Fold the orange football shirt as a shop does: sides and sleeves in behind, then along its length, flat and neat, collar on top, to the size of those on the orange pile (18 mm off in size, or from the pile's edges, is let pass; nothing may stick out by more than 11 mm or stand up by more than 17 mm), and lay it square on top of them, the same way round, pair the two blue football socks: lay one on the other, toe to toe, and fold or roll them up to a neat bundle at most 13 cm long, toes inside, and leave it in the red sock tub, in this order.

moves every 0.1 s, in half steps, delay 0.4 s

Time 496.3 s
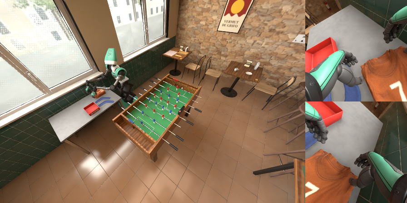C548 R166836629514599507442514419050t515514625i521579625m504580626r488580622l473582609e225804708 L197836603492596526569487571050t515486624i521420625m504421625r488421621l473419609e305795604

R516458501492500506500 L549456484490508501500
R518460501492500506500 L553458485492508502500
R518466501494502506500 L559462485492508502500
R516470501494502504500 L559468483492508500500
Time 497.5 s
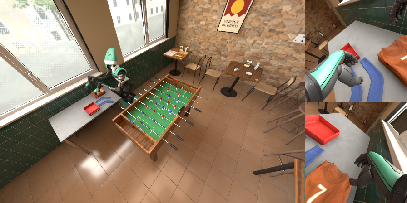C548 R175816630501600491441494420050t515514625i521579625m504580626r488580622l473582609e229810715 L227814594488599509578504562050t515486624i521420625m504421625r488421621l473418609e334793587

hold
Lt515491501i501489500m500496501r500499500
Lt540472494i502471495m500482502r499488501l499496499
Lt553450478i504453485m500449493r497465497l495485496
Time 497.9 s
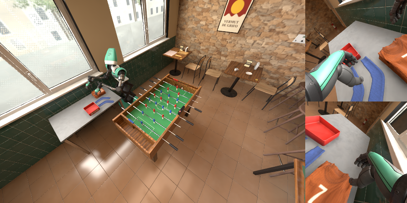C548 R175816630502600490441493420050t515514625i521579625m504580626r488580622l473582609e230810715 L228814594489599509578503562050t515486624i521420625m504421625r488421621l473419609e335793587

Lt539435461i505449474m500441484r496446484l492476491
Lt502433454i504465477m501452480r496453480l490466480
Lt485454466m501476485r498474485l493476484
Lt489479484i501494494m500490491r499490492
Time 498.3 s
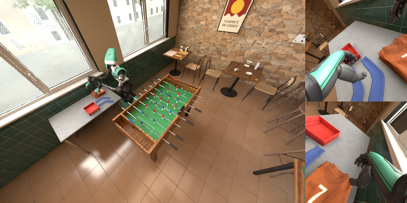C548 R175816630502600490441493420050t515514625i521579625m504580626r488580622l473582609e230810715 L228814594489599509578503562051t553463620i523393621m504400628r487407623l471414608e334793587

Lt494494496m500493493r499493493l498494494
Ri500501500 Lt497498500l498496495
Rt516507500i501511500m500504501r500501500 Ll499497496
Rt542529493i502528496m500518501r499511501l499504499
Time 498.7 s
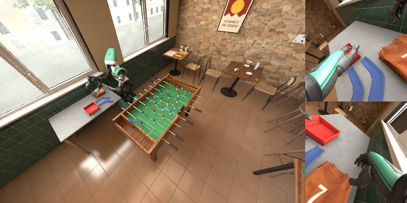C548 R175816630502600490441493420050t515514625i521579625m504580626r488580622l473582609e230810715 L228814594489599509578503562029t560399576i527359599m505352608r483361604l462382591e334793587

Rt553551477i504550483m500551493r498533497l495515496
Rt538567460i504548477m500559484r496551486l492524491
Rt505565454m500548480r496550478l489533480 Lt501500500
Rt486544469m500523485r497528484l493524484
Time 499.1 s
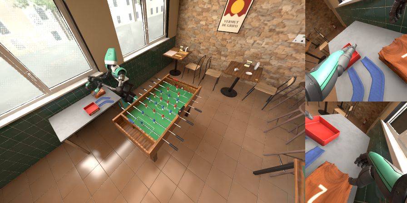C548 R175816630502600490441493420051t532522625i522590625m504585627r487582622l473582609e230810715 L228814594489599509578503562029t556396574i527356597m504347602r482355598l460377585e334793587

Rt488520485i501508492m500510491r499510492
Rt491506498m500507493r499506493l498507493 Lt497499500
Rt495502500 L500500502t496499500
R504502506500500502500l499503496 L493502510498502502500t497499500
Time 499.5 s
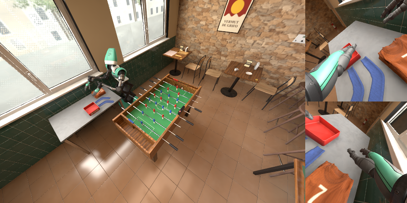C548 R175816630502600490441493420030t566597577i526638603m504646609r483639604l462616593e230810715 L228814594489599509578503562030t557396574i527356597m504347602r482355598l460377585e334793587

R507506512498500504500 L485506517496504504500t501500500
R507510516498500504500 L479510525496506504500e486502505
R509514518496500504500 L476514531496506504500
R511516521496502504500 L472516535494508506500
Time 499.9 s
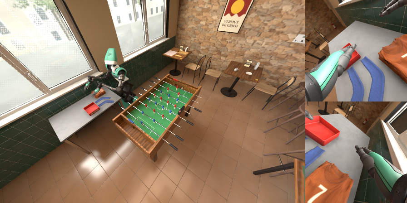C548 R175816630501600490441493420029t556603575i526643597m504653602r482644598l460622586e230810715 L228815594488599508579504562029t554395574i527356597m504347602r482355598l460377585e334793587

R513520523496502506500 L472520539494510506500
R513522525496500506500 L470522541494510506500
R513524527496500506500 L470526541494510506500
R513528527496502508500 L468528540492510508500
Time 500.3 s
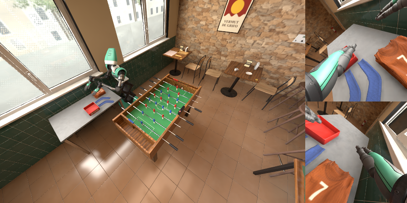C548 R177819634498599488441489420029t556604575i526643597m504653602r482645597l460623585e234813721 L222817600486599505581509557029t556396574i527356597m504347602r482355598l460377585e330794589

R513532525496502508500 L470532539492512510500
R513536523494500508500 L472536539492512510500
R513536521494500508500 L474538535492512508500
R511540519494502508500 L476540531492512508500e491510514
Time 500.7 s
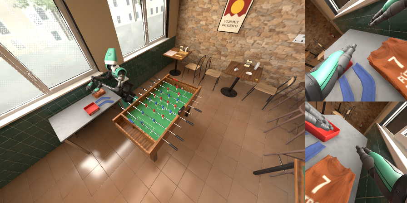C548 R179824639493598484441483421029t556604575i526643597m504653602r482645597l460623585e240817729 L215823609482598501585515550029t556396574i527356597m504347602r482355598l460377585e326797593

R509542516494502508500 L480542529492514508500e495510510
R509542514494500508500 L485542523492514510500e499512512
R507542512494500508500 L487542519492512510500
R505542510494502508500 L491542514492512508500
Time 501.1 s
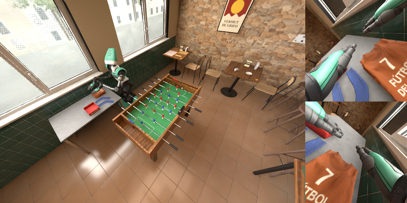C548 R182832644487597480441476423029t556604575i526643597m504653602r482645597l460623585e248820737 L209831616476597496588523541029t556396574i527356597m504347602r482355598l460377585e323800597

R504544506496502506500 L495544510492512508500
R502542504496502506500 L498542506494508506500
R502542502 L500542502498504504500
R502542500 L500540500
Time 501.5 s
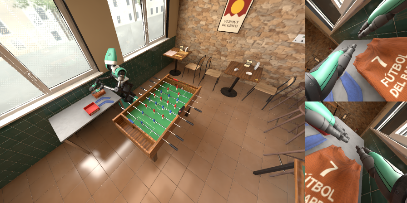C548 R183840646482595475442470424029t556604575i526643597m504653602r482645597l460623585e253821741 L206839620471595493590530532029t556396574i527356597m504347602r482355598l460377585e323802599

R500540500 L502540500
R500536500 L500536500
R500534500 L500534502e498506506
R500530500 L500530500
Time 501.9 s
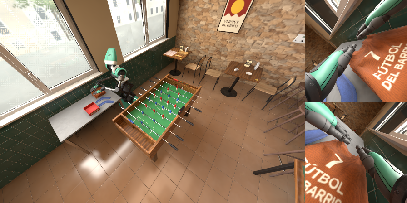C548 R183850646479594473443466426029t556604575i526643597m504653602r482645597l460623585e258822744 L205849621467594491591534525029t556396574i527356597m504347602r482355598l460377585e325806602

R500522500 L500522498
R500510500 L500512500
hold
hold
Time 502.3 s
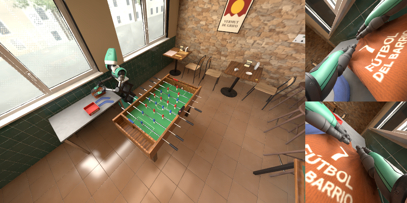C548 R183858646479594473443466426029t556604575i526643597m504653602r482645597l460623585e259822744 L205857621467594491591534525029t556396574i527356597m504347602r482355598l460377585e325807604

R500500500
hold
hold
R500500500 L502500500
R500504500 L502504500
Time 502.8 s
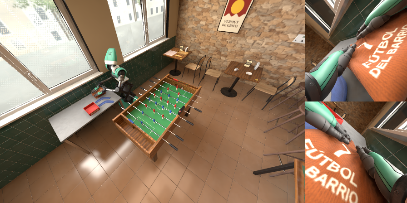C548 R183859646479594473443466426029t556604575i526643597m504653602r482645597l460623585e259822744 L205858621467594491591534525029t556396574i527356597m504347602r482355598l460377585e325808605

R502506502 L502506500
R502506502 L500508500
R502506502 L500508502
R500508500 L502508502
R500508500 L502508500
R500506500 L502508500i500500499
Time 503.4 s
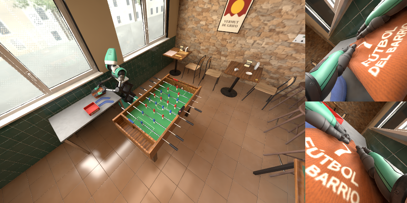C548 R183860647479594473443466426029t556604575i526643597m504653602r482645597l460623585e259822744 L206859621467594491591534525029t556396574i527356597m504347602r482355598l460377585e325808605

R502508502
R502508502 L502506500i500500499m500502502
R500506500 Li500500499m500503503
R500506500 L502508500i500500498
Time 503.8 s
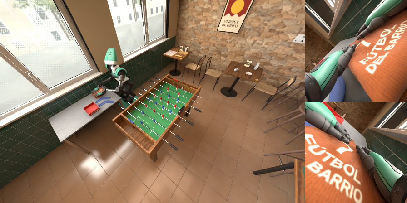C548 R183861647479594473443466426029t556604575i526643597m504653602r482645597l460623585e259822744 L206861621467594491590535525030t556396574i527356597m504345600r482355597l460377585e325809606

Li500500498
R502506500 L502508500i500500498m500503504
Ri501499501r500500501 Li500500496
R500506500 L502508500i501499495m500504505r500501501
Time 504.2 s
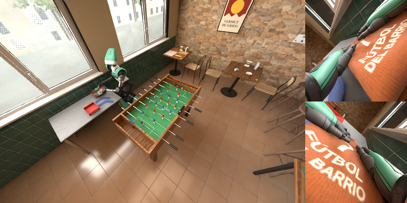C548 R184863647479594473443465426030t556604575i526644596m504654601r482645597l460623585e260822744 L206861621466594491590535525030t556396574i527357598m504345600r482355597l460377585e325809606

Rm501498502 L502508500i501498494
R500506500i500498502m501498503r501498502 Li501497495m500505506
Rt500501499m501497503 Li500497498m500506506r501502502
Li499502505m500506507
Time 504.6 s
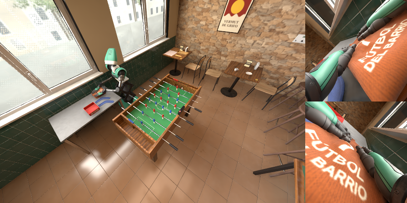C548 R184863647478594473443465426031t556604575i527644596m504655600r482646596l460623585e260822744 L206861621466594491590535525030t556396574i527356596m504345600r482354597l460377585e326809606

Ri500498502m501497503 Lt499500501
Ri500498503r500498502 Li500502504m500507507r500502502
Rt501499501m500497504 Lt500501501i500502503m500507508
R502500502 L502502500t499500500r500502502
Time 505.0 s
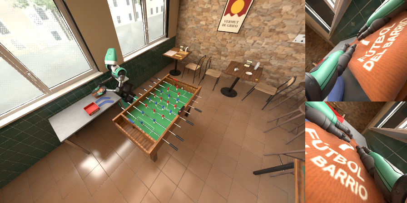C548 R184863647478594472443465426030t556604574i527644596m504654601r482645597l460623585e260822744 L206861621466593491590536525032t556396574i527353590m504345600r482354597l460377585e326809606

R502488502 L502490500t500501500m501507508
R500474500t499500500i499498502 L502476500
R500460500 L502462500500502498500t501500500m501506506
R500448500i500501499m500500499r500501499 L500450500500500498500t500499500m500503503r500499499
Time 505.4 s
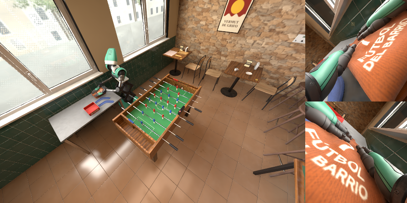C548 R184863647478593472443464426030t556604574i527644596m504654601r482645597l460623585e260822744 L206861621466593491590536525031t555396575i527356596m504345600r482355597l460377585e326809606

R500444500502500498500m500502498 L500444500502498498500t500499500m500497497
R498442498502498496500i500501498 L500442496504494496500m499495494
R496442494506498492500 L502442492506490492500t501500500m500495494e489480481
R495440490508498490500 L507440486510486491500e489478481
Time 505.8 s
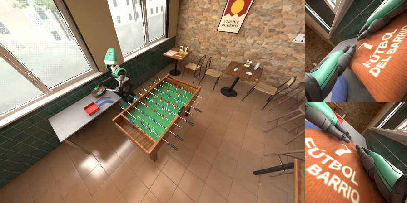C548 R184857647479594473443466426028t556604574i526642599m504651604r482644599l460623585e259822745 L206855621467594491591535525027t556397575i527357597m505352608r483357599l460377585e326807604

R493438486508498490500 L513440479513484489500
R491438482507498490500 L521440471513484489500
R487440477509498488500 L528442463511484489500t498499500
R485442473509498488500 L530444457511484489500
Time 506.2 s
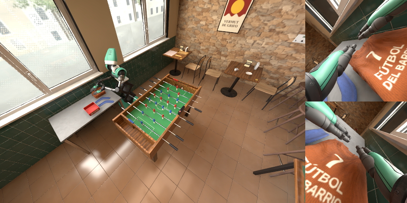C548 R183845646482596476442470424029t556604574i526643597m504653602r482644598l460623585e254821742 L207843620470595493590530531029t556396575i527357597m504348603r483356598l460377585e324804600

R483446471508498490500 L534448454511484489500
R484452469507498490500 L539452450510486491500t500500499
R484456467507498490500 L539456448510486491500t501500500
R486460467506498492500 L539462450508488490500t501500500e521476473
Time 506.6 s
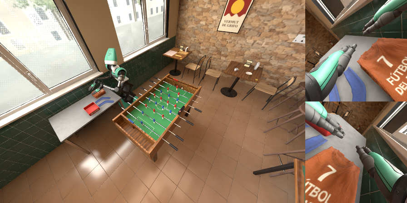C548 R181832642490598482441480422029t556604574i526643597m504653602r482645598l460623585e243819734 L212831613479598499587520545029t556396575i527357597m505347602r483356598l460377585e326800596

R486466469506498494500 L536468452508488492500e523476475
R487474473504498494500 L534474456506490492500t499500500
R487478477504500494500 L530480463506492494500t498499500
R491484484502500496500 L521486473504494494500t496499500
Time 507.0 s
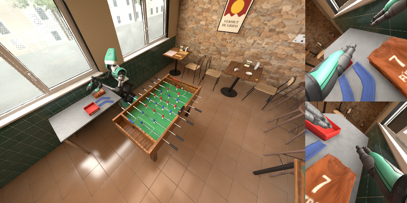C548 R178822636498599487441488420029t556604574i526643597m504653602r482645598l460623585e234814723 L221821603485599505583510555029t556396574i527357597m505347602r483356598l460377585e330795590

L511494487t495498500
Lt499500500
R500500500 Lt502501500
hold
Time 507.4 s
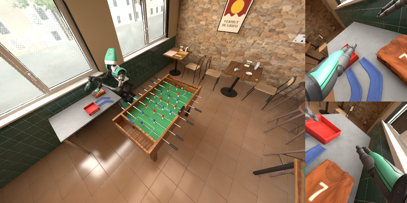C548 R176817631502600491442494419029t556604574i526643597m504653602r482645598l460623585e230810717 L227816595489599509579504561029t557397574i527357597m505347602r483356598l460377585e334793587

R504500504 L500500506
R509502514500500502500 L499500520498502502500
R517502525498500502500 L500500536498504504500
R522502533496500504500 L500502548496506504500
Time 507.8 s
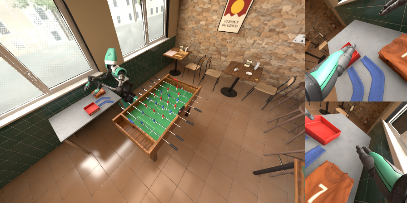C548 R175816630502600491442494419029t556604574i526643597m504653602r482645598l460623585e229809716 L228815594490599509579502562029t554396574i527357597m505347602r483356598l460377585e335792587

R526504537496502504500 L499504556496506504500
R528506539496502504500 L499506562496508506500
R530510542496500506500 L499510566494508506500
R532514546496500506500 L498514570494508506500
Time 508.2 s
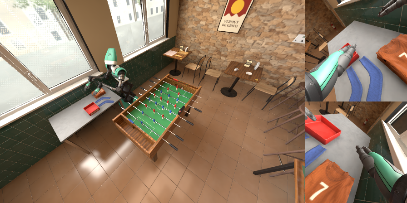C548 R178817633501599490442492419029t556604574i526643597m504653602r482645598l460623585e231812721 L228816598489599508580504560029t555396574i527357597m505347602r483356598l460377585e334794588

R534516548496502506500 L498516572494510506500
R534520548496502506500 L500520572494510508500
R534524546496500506500e555516555 L500524570494510508500e491516518
R532528546496500506500 L499528568492510508500
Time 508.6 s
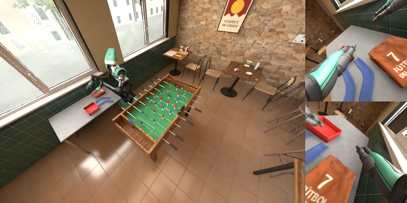C548 R183818641497599487442488420029t556604574i526643597m504653602r482645598l460623585e236816728 L228817610486599505582509556029t555396574i527357597m505347602r483356598l460377585e333796590

R530530542494502508500 L499530564492512508500
R528534539494502508500 L499534560494512508500
R526536535494502506500 L499536554492510508500
R524538531494500508500 L502538548492510508500
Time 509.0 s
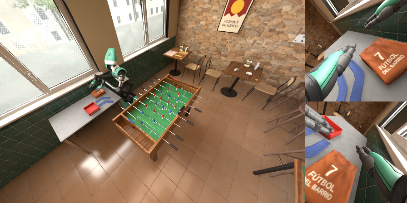C548 R191823652492598482442481421029t556604574i526643597m504653602r482645598l460623585e250820744 L227822627480598500586517549029t555396574i527357597m505347602r483356598l460377585e330801596

R521540529494500508500 L502540542492512510500
R517542525496502508500 L500542534493512510500
R513544519496502506500 L501542528494510508500e508508506
R511544515494502506500 L501540522494510508500
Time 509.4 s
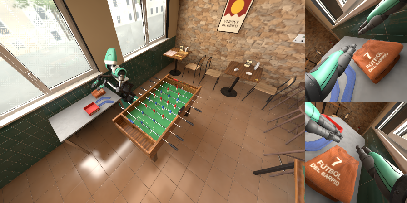C548 R196830660486596477442474423029t556604574i526643597m504653602r482645598l460623585e264819755 L226829639474597496588525540029t555396574i527357597m505347602r483356598l460377585e329806601

R507542510494502506500 L501540514494510508500
R506538506496500506500 L502540508494508506500
R504538502496500506500 L502540504496506504500
R500540500 L502540502498504502500
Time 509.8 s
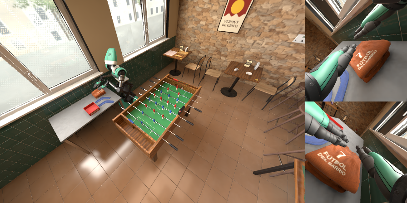C548 R199839665481595474443467425029t556604574i526643597m504653602r482645598l460623585e274817762 L226838646468594492589533531029t555396574i527357597m505347602r483356598l460377585e331808603

R500542500 L502542500
R500540500 L500540500e502504506
R500536500 L500536500e500504506
R500530500 L500530500e502504506
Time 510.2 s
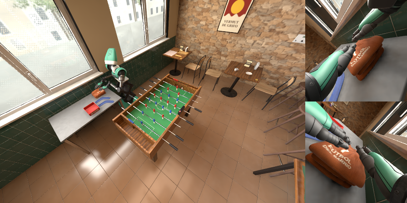C548 R200846666477593470444463426029t556604574i526643597m504653602r482645598l460623585e277815763 L226846648464593491589537525029t555396574i527357597m505347602r483356598l460377585e333809604

R500524500 L502524500
L500512500
hold
hold
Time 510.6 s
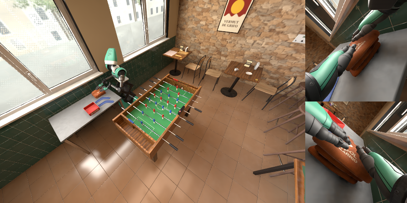C548 R200856666477593470444462427029t556604574i526643597m504653602r482645598l460623585e278816763 L226855648464593490590537524029t555396574i527357597m505347602r483356598l460377585e334811606

hold
R500502500
R500504500 L500502500
R500504500 L502506500
R502504500 L502508500
